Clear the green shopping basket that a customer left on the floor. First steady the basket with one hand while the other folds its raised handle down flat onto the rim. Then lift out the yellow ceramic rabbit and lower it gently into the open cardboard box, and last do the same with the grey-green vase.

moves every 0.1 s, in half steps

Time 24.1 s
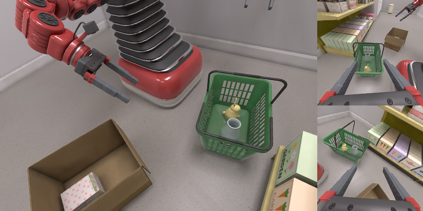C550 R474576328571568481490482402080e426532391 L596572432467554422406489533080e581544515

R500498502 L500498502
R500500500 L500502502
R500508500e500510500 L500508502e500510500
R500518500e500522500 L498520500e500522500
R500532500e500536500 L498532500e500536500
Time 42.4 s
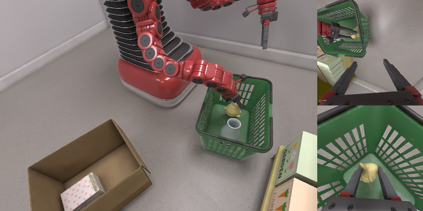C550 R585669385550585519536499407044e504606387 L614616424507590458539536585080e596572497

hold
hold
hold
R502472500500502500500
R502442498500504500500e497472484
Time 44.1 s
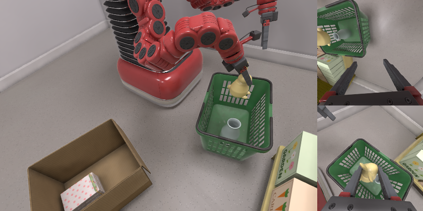C550 R573613367553585509518499402044e492575367 L614616424507590458539536585080e596572497

R394476391500526500500e401476478
R392484393500530500500e407490487
R388488395500530500500
R386490399500532500500
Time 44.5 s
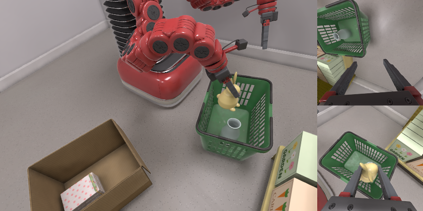C550 R556610349553585500502499400044e477572364 L614616424507590458539536585080e596572497

R381490402500532500500
R379490404498532500500
R377490408498532500500
R375492412498530500500
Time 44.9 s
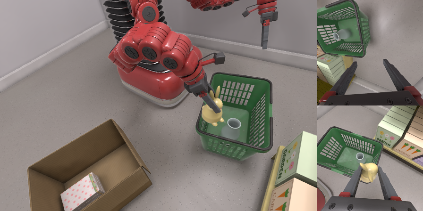C550 R536609333553584491484499401044e462571364 L614616424507590458539536585080e596572497

R372492418500530500500
R370492421500530500500e431498509
R368492425500530502500e437500507
R365494429500530502500e441506505
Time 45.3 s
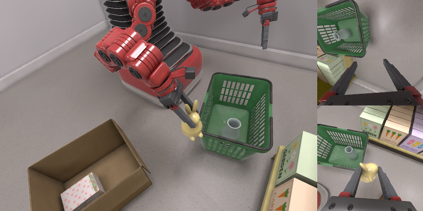C550 R515608320551584482468499405044e450570366 L614616424507590458539536585080e596572497

R363496433500528502500e441496511
R361496437498528500500
R358496443498528500500
R356498446498528500500
